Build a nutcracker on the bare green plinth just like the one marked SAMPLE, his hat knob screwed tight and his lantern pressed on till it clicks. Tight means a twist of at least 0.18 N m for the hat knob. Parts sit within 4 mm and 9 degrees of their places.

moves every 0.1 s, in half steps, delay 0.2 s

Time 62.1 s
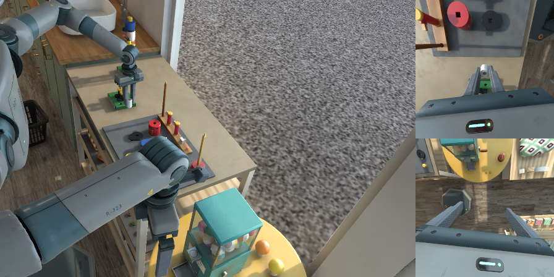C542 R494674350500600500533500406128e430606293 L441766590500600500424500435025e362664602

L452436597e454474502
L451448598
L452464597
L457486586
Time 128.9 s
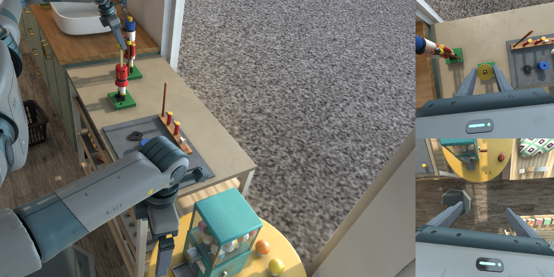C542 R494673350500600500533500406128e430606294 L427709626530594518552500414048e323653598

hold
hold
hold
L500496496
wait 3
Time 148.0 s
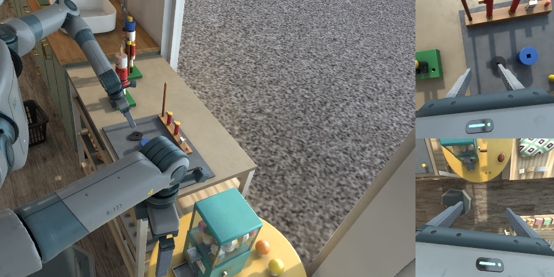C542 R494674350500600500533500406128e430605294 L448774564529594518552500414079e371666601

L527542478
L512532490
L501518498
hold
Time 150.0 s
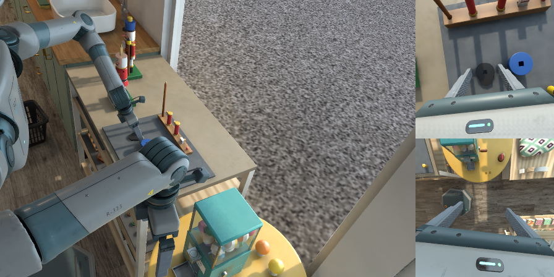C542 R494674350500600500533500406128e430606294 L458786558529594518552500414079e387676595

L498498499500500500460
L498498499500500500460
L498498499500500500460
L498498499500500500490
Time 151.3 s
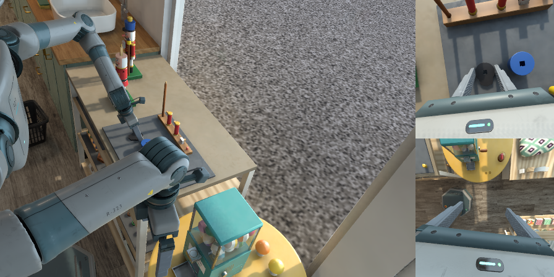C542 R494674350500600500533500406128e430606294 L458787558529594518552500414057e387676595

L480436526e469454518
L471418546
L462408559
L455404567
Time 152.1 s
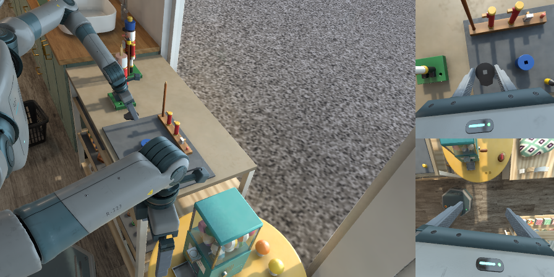C542 R494674350500600500533500406128e430606294 L450766569529594518552500414057e367661602

L471394564
L473392563
L476392562
L478390563
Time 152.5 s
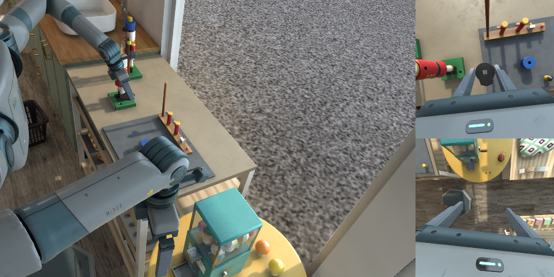C542 R494674350500600500533500406128e430606294 L443747582530594518552500414057e349654603

L480390562
L479390561
L479390561
L475396568
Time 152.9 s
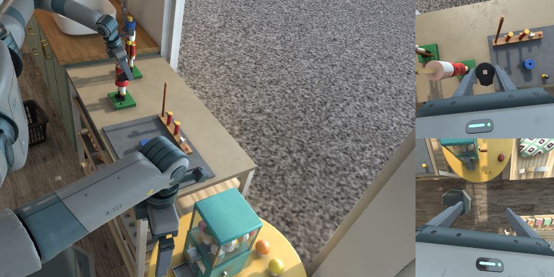C542 R494674350500600500533500406128e430606294 L439725595529594517551500414057e336652601

L470406579
L463428589
L458448593
L460472585
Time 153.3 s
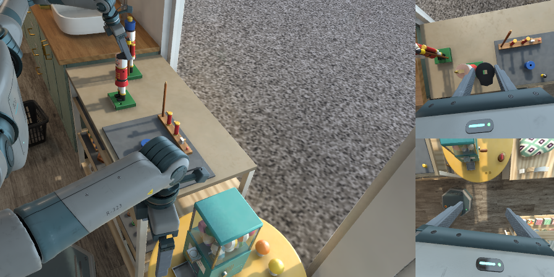C542 R494674350500600500533500406128e430606294 L435706607529594517551500414057e330651600

L468492569
L479510543
L489518521
L495514506
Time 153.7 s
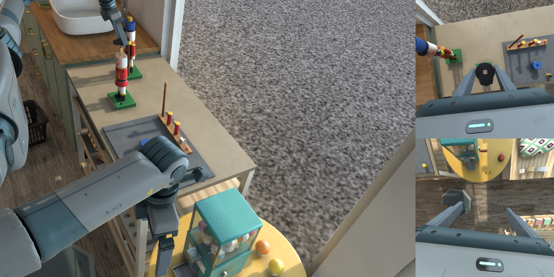C542 R494673350500600500533500406128e430606294 L428700623529594517551500414057e325652599

hold
L497500496
hold
hold
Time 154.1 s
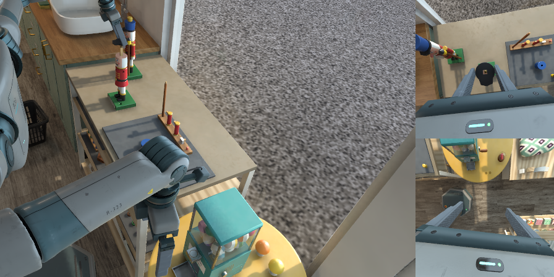C542 R494674350500600500533500406128e430606294 L427702626529594518552500414057e324653599

hold
hold
L499498497
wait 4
L499502497
L497504496
L497508496
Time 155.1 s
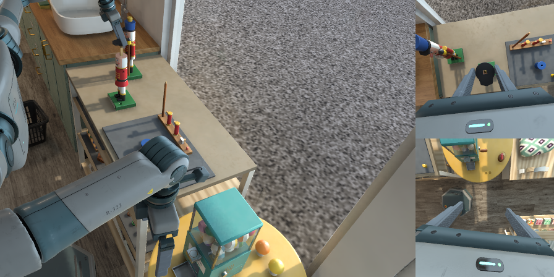C542 R494673350500600500533500406128e430606294 L427702625529594518552500414057e324653599

L496510498
L498512499
L498512499
L498512499
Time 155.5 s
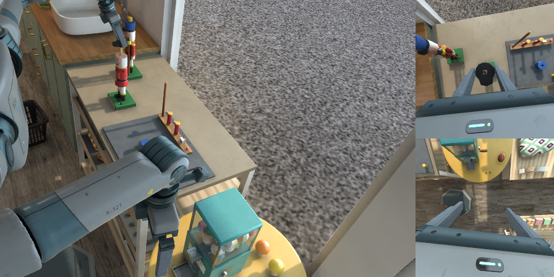C542 R494673350500600500533500406128e430606294 L427704625529594518552500414057e324653599

L496510498
L496510498501500498500
L498510499
L498510499
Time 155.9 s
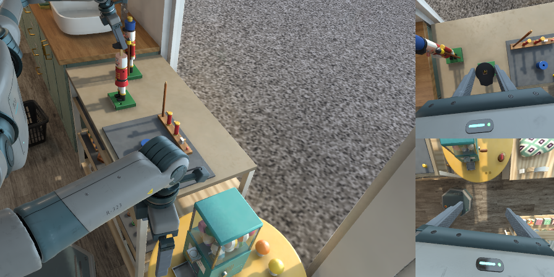C542 R494673350500600500533500406128e430606294 L427707625529594518552500414057e324653599

L499506497
hold
hold
hold
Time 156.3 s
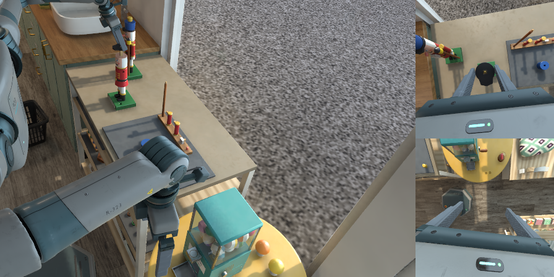C542 R494673350500600500533500406128e430606294 L427709625530594518552500414057e323654598

L498506499
L498518499
L498536499
L497546496
L497544496
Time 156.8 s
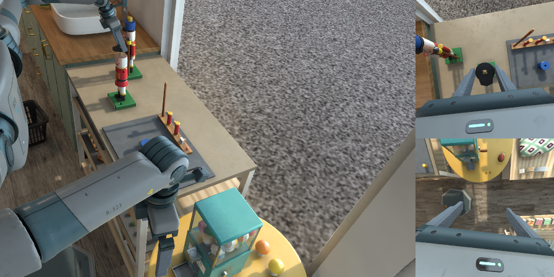C542 R494673350500600500533500406128e430606294 L427711625530594518552500414057e323654598

L497532496
L498516499
hold
hold
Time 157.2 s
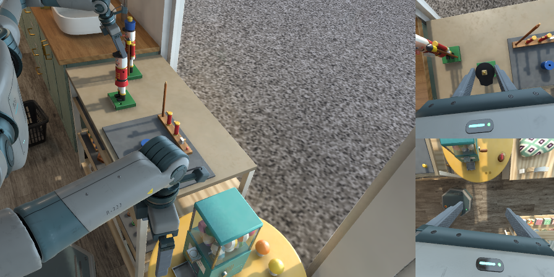C542 R494673350500600500533500406128e430606294 L427719625530594518552500414057e323654598

hold
L497498496500500500522
hold
hold
L498498499
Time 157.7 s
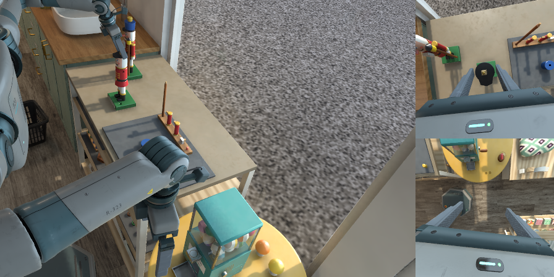C542 R494674350500600500533500406128e430606294 L427719625530594518552500414079e323654598

L496494498
L496484496
L492466489
L488444479
L492424462
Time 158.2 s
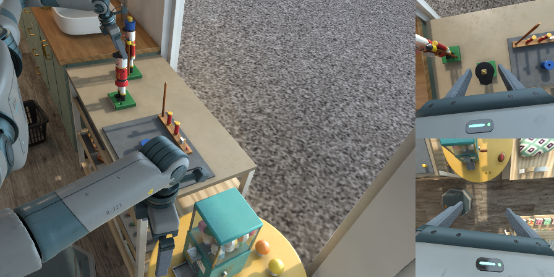C542 R494674350500600500533500406128e430606294 L426718625530594518552500414079e323654598

L500412442
L512414421
L524426407
L537460400
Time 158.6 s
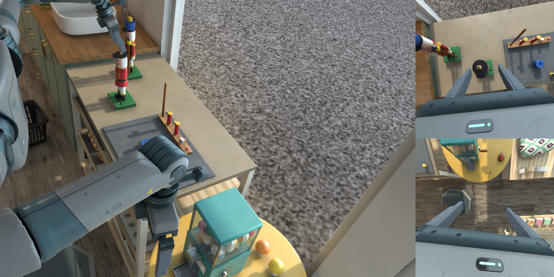C542 R494673350500600500533500406128e430606294 L426704617530594518552500414079e321654598

L546502398
L551538402
L550562409
L550574413e573494510
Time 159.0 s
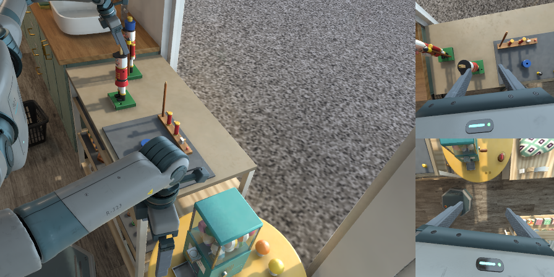C542 R494674350500600500533500406128e430605294 L433699600530594519552501415079e329651600

L549578415e581496509
L551578416e586494507
L548580417e591504505
L547582419e595512503
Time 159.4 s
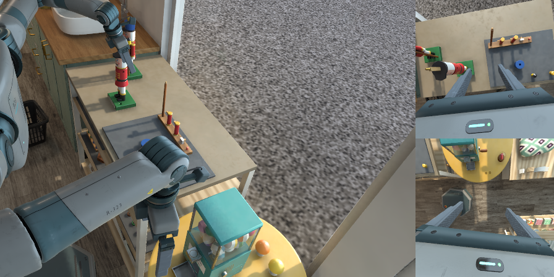C542 R494673350500600500533500406128e430605294 L443712584529594519552501415079e342650602

L546584420e599518498
L546586422e604524494
L544588426e602528488
L542590425
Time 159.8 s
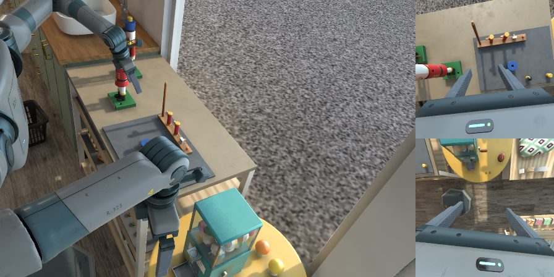C542 R494674350500600500533500406128e430605294 L452728569529594519552501415079e359651603

L541592427
L540592428
L539592430
L540592428
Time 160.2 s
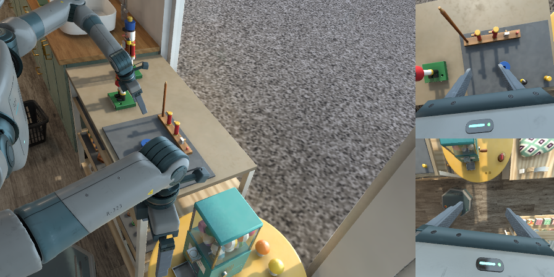C542 R494674350500600500533500406128e430606294 L460745556529594519552501415079e378658600

L542592429e591560456
L536590437e580556455
L526584453
L514570471
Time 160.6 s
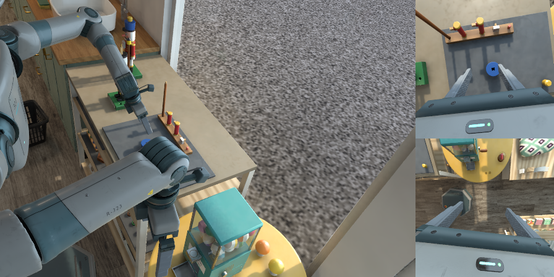C542 R494674350500600500533500406128e430606294 L468762543529594518552501415079e395669593

L504550487
L499528497498500499500
L498512499
hold
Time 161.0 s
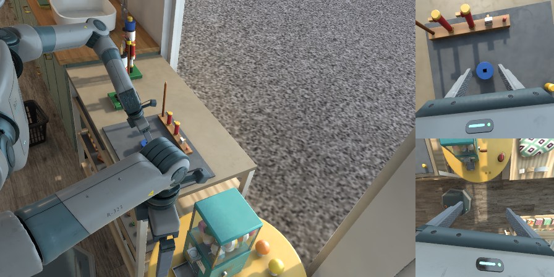C542 R494674350500600500533500406128e430606293 L471774538529594518552501415079e403677588

hold
hold
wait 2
L496498503
L496498504
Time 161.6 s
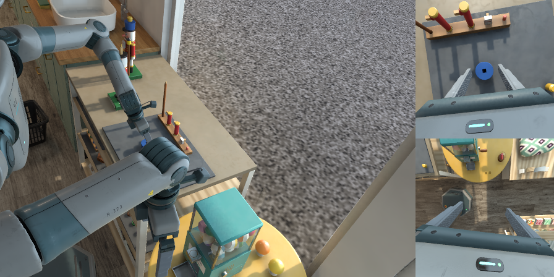C542 R494674350500600500533500406128e430606294 L472775538529594518552500415079e403678587

hold
hold
hold
L497506501
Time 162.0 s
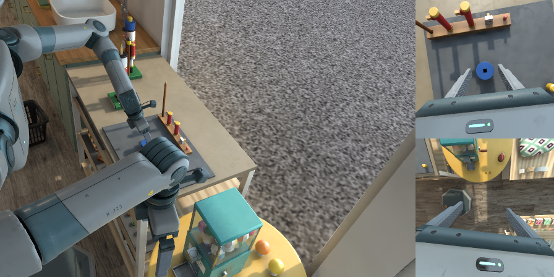C542 R494674350500600500533500406128e430606293 L471775538529594518552500415079e403678588

L497516501
L497528501
L497534501
L499532502
L497526501
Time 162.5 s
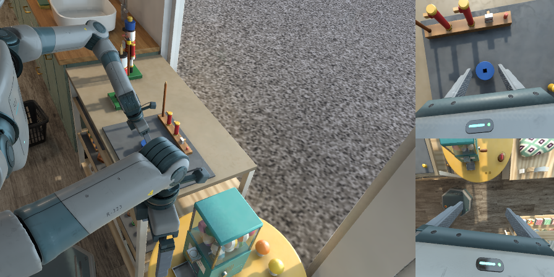C542 R494674350500600500533500406128e430606294 L471777538529594518552500414079e403680587

Le507502495
L497504501
hold
L497500501500500500460
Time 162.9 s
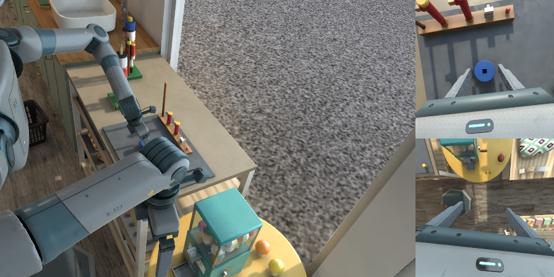C542 R494674350500600500533500406128e430606293 L471783538529594518552500414079e403683586

L497498501500500500460
L497498501500500500460
L497498501500500500490
L497498501500500500490
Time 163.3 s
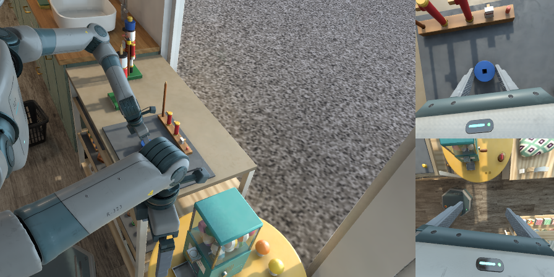C542 R494674350500600500533500406128e430606293 L471783538529594518552500415058e404682586

L497498501500500500490
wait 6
L497488501
L496474503
L492452516
L482434531
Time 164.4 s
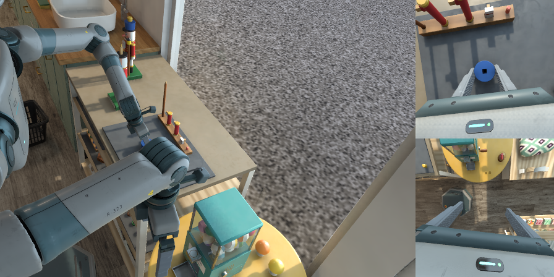C542 R494674350500600500533500406128e430606293 L471783538529594518552500415057e404682586

L472420551
L464410567e430436546
L459406578e422430544
L455406581
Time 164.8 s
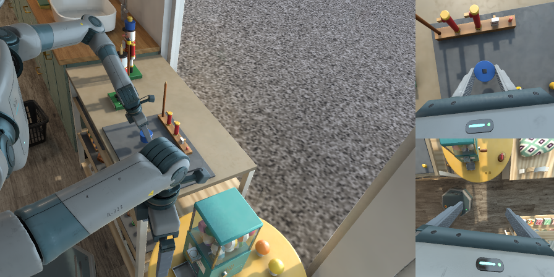C542 R494674350500600500533500406128e430606293 L468770545529594518552500415057e398675591

L455408581
L455408581
L454408580
L452408579
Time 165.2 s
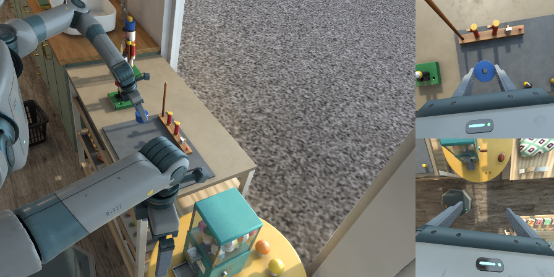C542 R494674350500600500533500406128e430606293 L461753559530594518552500414057e382663599

L450408578
L449408580
L449408580
L447410579
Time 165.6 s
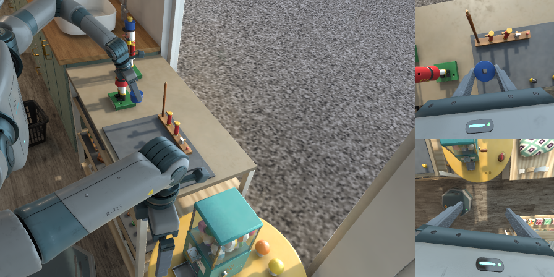C542 R494674350500600500533500406128e430606294 L453739572529594517552500414057e362656602

L448410577
L448410577
L447410579
L448412581
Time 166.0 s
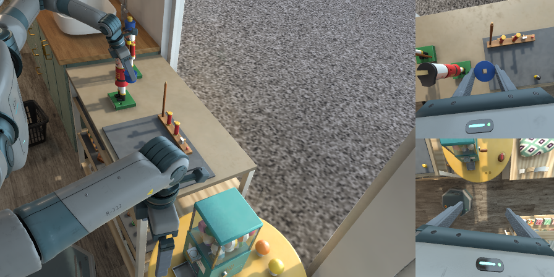C542 R494674350500600500533500406128e430606294 L443720588529594517552500414057e344652602

L450416587
L454424593
L458434598
L463446598
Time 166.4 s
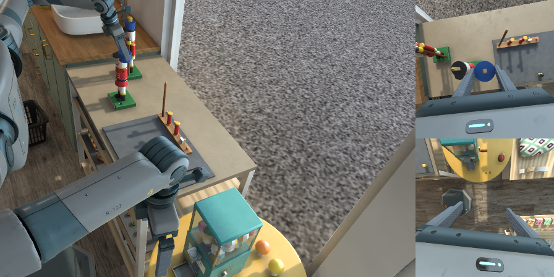C542 R494674350500600500533500406128e430606294 L434705603529594517552499414057e331652600

L469462589
L475480572
L484502546
L491514522
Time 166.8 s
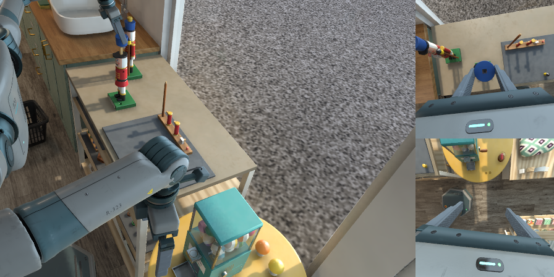C542 R494673350500600500533500406128e430606294 L427696621529594517552499414057e326652599

L495514506
hold
hold
hold
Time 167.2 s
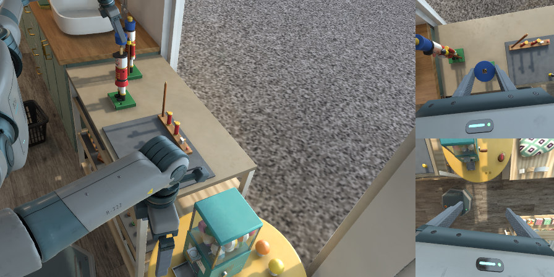C542 R494673350500600500533500406128e430606294 L426698625529594518552500414057e324652599

hold
hold
L499498497
L500498496
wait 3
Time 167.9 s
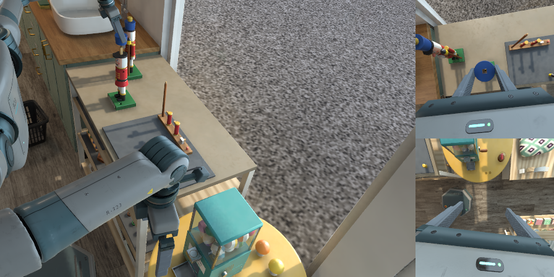C542 R494673350500600500533500406128e430606294 L426698625529594518552500415057e324652599

hold
L498500499
L499504497
L499508497
L497510496
L496512498
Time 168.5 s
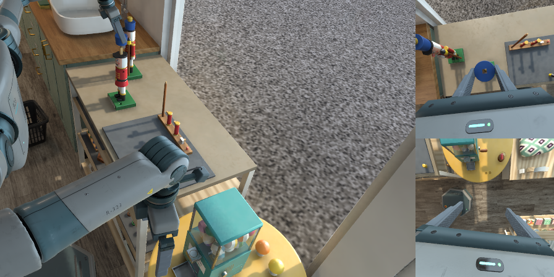C542 R494673350500600500533500406128e430606294 L426699625529594518552500415057e324652599

L496512498
L498510499
L498510499
L498510499
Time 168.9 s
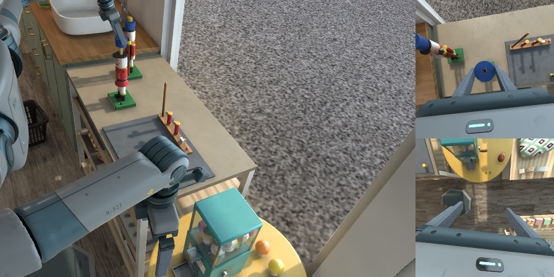C542 R494673350500600500533500406128e430606294 L426702625529594518552500415057e324653599

L496512498
L497510496
L497506496
hold
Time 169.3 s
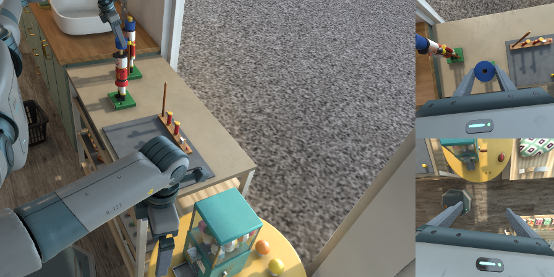C542 R494673350500600500533500406128e430606294 L426704625529594518552500415057e324653599

hold
L499498497
L499504497
L498514499
L498526499
